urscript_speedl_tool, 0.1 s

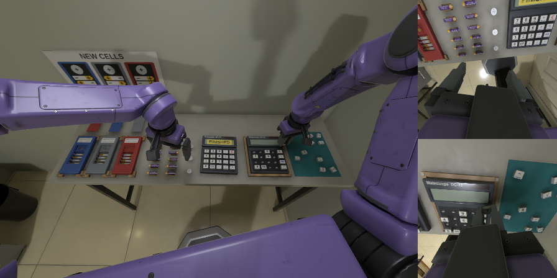R 316 585 385, 0 100 0, 97 0 25, 19. L -117 468 270, 0 100 0, 95 0 -31, 94. Base. Camera 649, 0 83 56, 100 0 0

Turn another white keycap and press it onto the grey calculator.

speedl(in_tool([-0.012, -0.221, -0.007, -0.06, -0.01, 0.45]), a=5) # right
rq_move(255) # right
speedl(in_tool([0.000, 0.000, 0.000, 0.00, 0.00, 0.00]), a=5) # left
rq_move(0) # left
set_base([0.000, 0.000, 0.00])
